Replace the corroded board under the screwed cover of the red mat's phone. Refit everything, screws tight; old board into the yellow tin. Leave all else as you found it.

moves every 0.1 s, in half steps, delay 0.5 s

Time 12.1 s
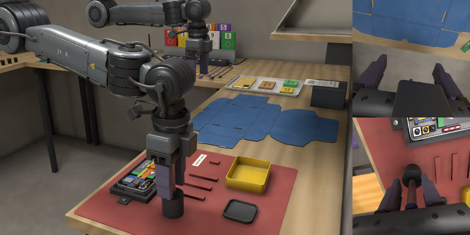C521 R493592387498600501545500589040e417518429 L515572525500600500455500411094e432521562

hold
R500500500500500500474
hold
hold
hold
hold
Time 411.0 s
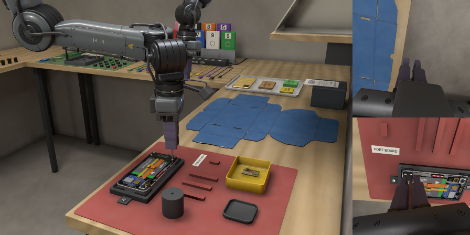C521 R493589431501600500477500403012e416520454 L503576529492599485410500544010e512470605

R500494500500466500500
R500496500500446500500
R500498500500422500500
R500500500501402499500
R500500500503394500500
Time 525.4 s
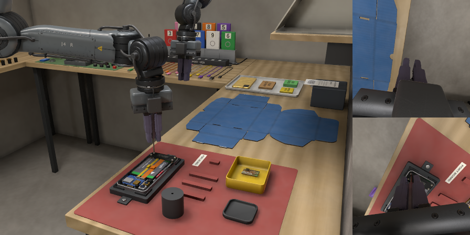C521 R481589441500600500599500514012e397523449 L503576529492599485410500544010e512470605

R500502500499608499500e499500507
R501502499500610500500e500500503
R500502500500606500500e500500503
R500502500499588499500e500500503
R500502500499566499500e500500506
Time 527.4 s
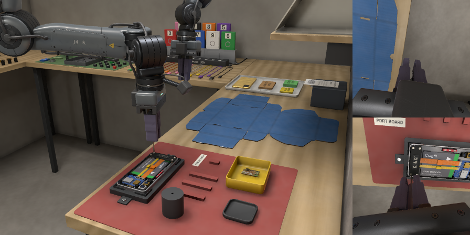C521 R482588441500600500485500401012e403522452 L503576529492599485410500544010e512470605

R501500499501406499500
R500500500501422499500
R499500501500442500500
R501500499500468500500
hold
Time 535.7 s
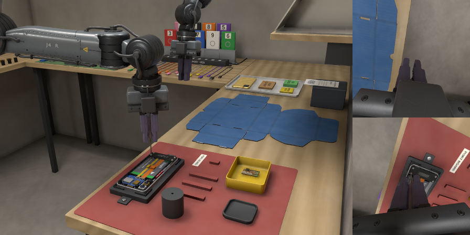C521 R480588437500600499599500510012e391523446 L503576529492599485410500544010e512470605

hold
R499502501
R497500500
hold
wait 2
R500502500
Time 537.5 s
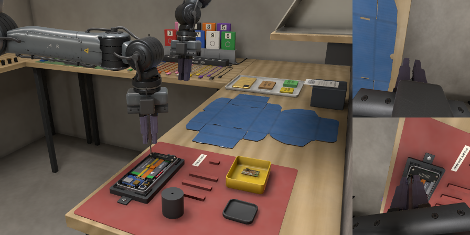C521 R480589438500600500600500498012e391523446 L503576529492599485410500544010e512470605

R500502500499602499500e517500514
R500502500500600500500
R500502500500596500500
R500502500500582500500
R500502500500560500500
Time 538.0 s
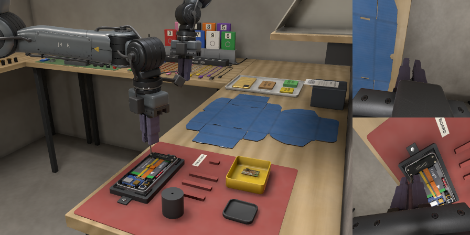C521 R480589438500600500562500421012e395523448 L503576529492599485410500544010e512470605

R500502500500534500500
hold
hold
R500498500500492500500
R500494500500482500500
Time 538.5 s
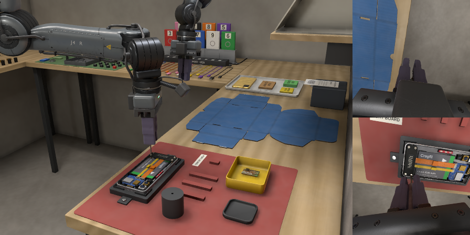C521 R480589438500600500481500402012e401522452 L503576529492599485410500544010e512470605

R500492500500466500500
R500496500500446500500
R500498500500420500500
R499498501501400499500
R497500500501394499500
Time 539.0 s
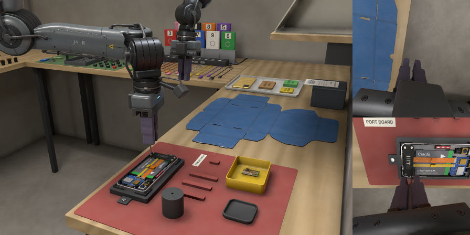C521 R480589438500600500475500403012e403522453 L503576529492599485410500544010e512470605

R500500500500394500500
R500500500500394500500
R500500500501394501500
R499500501501394501500
R500500500501392499500
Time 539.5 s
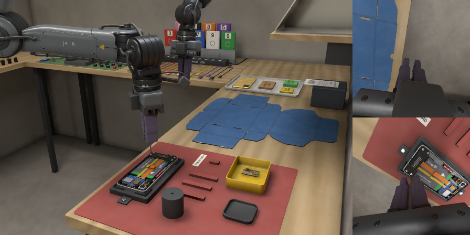C521 R480588438500600500545500410012e398523448 L503576529492598485410500544010e512470605

R500500500501392499500
R500500500500394500500
R500500500500394500500
R499500499500392500500
R499500501501392501500
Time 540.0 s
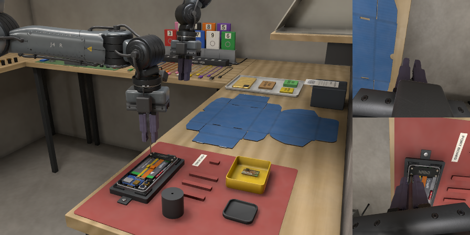C521 R480588438500600500600500492012e392523446 L503576529492599485410500544010e512470605

R500500500501394501500
R500500500500394500500
R500500500500392500500
R501500499500392500500
R501498499501394501500
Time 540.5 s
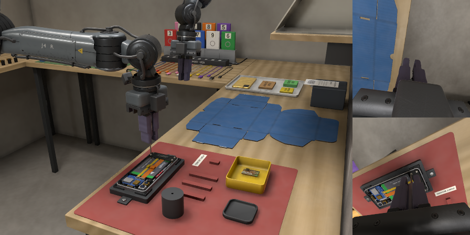C521 R479588438500600500557500582012e389522445 L503576529492599485410500544010e512470605

R500498500501394501500e521502493
R500500500500392500500
R500500500500392500500
R500500500501394501500
R501500501501394501500
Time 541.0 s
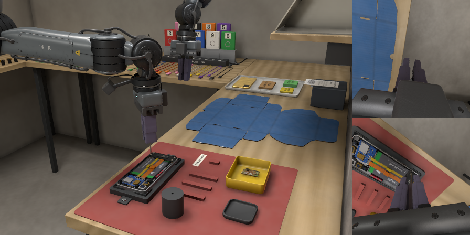C521 R479588438500600500458500591012e391523444 L503576529492599485410500544010e512470605

R500500500500392500500
R500500500500392500500e514500489
R500500500501394501500e504500504
R500500503501394501500e501500504
R501500501500396500500e499500499
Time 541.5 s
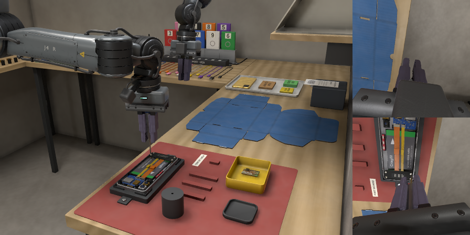C521 R479588438500600500401500510012e397523441 L503576529492599485410500544010e512470605

R501500499500412500500e496502501
R500500500500436500500
R500500500500464500500
Re499502501
R499500501
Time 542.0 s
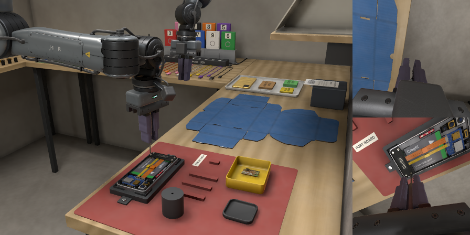C521 R479588438500600500440500420012e400522439 L503576529492599485410500544010e512470605

hold
hold
hold
hold
R501502499
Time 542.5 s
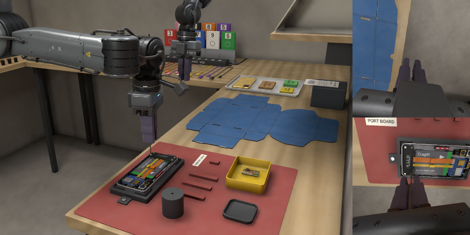C521 R479588437499600500477500403012e400522439 L503576529492599485410500544010e512470605

R503504497
R503504497
R500506500
hold
hold
R499502501
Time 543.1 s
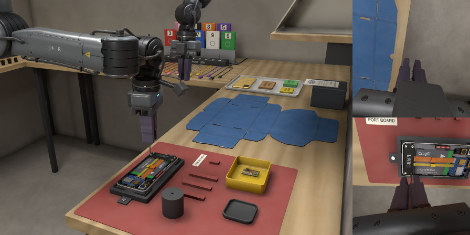C521 R479588438500600500477500403012e400522439 L503576529492599485410500544010e512470605

R499500501
hold
R497500500
R499502499
hold
R500502500
hold
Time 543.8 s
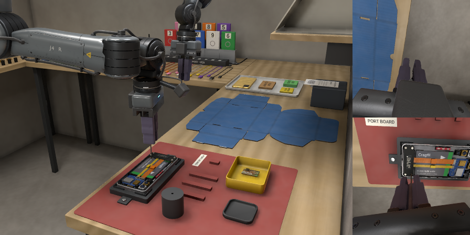C521 R480589438500600500477500403012e400522438 L503576529492599485410500544010e512470605

hold
R501502499500524500500
R501502499500554500500
R500504500499580499500
R499504499499600499500
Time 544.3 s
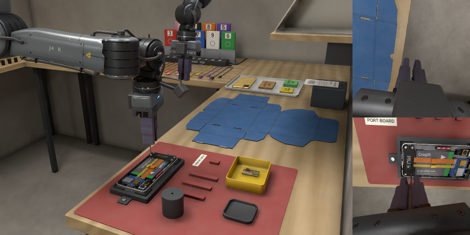C521 R480589438500600500477500403012e400522437 L503576529492599485410500544010e512470605

R499504499501608499500
R499504499500610500500
R497504500500610500500
R497504500500610500500
R499502501500610500500
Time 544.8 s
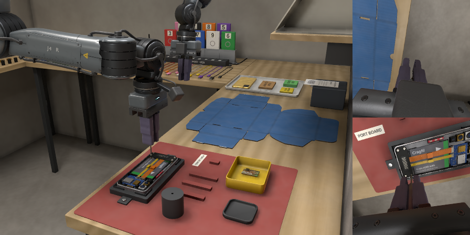C521 R480589437499600500451500413012e398522440 L503576529492599485410500544010e512470605

R499502501500610500500
R499504501500610500500
R499502501500610500500
R499502501500610500500
R499502501500610500500
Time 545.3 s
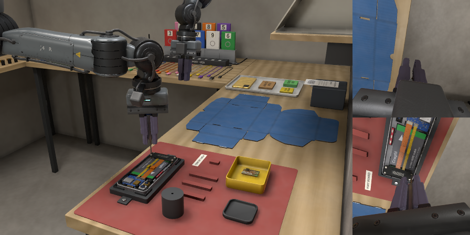C521 R480589437500600500400500508012e392523444 L503576529492599485410500544010e512470605

R499502501500610500500
R500502500501610499500
R500502500501608499500
R500502500500608500500
R500502500500608500500
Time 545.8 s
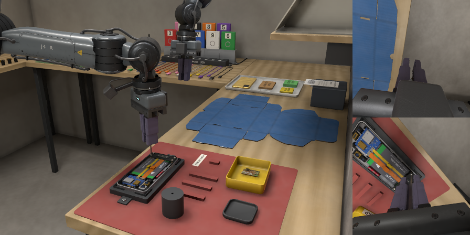C521 R479589437500600500457500590012e390522445 L503576529492599485410500544010e512470605

R500502500500608500500
R500502500500608500500
R500502500500608500500
R500502500500608500500e533500521
R500502500500608500500
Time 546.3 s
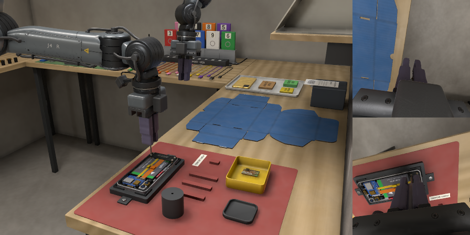C521 R479589438500600500557500582012e391523447 L503576529492599485410500544010e512470605

R500502500500610500500
R500502500500610500500e521498521
R500502500500608500500e507498510
R499502499500608500500e501500504
R499502499500608500500e500500503
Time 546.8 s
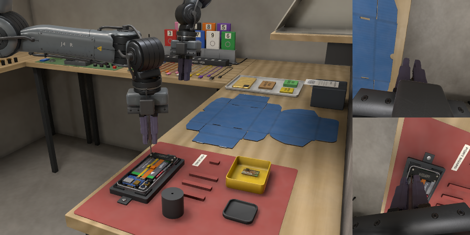C521 R480589438500600500600500491012e398523450 L503576529492599485410500544010e512470605

R499502499499604501500e500500500
R500502500499588501500e499500499
R500502500500566500500e497502497
R500502500500534500500
hold
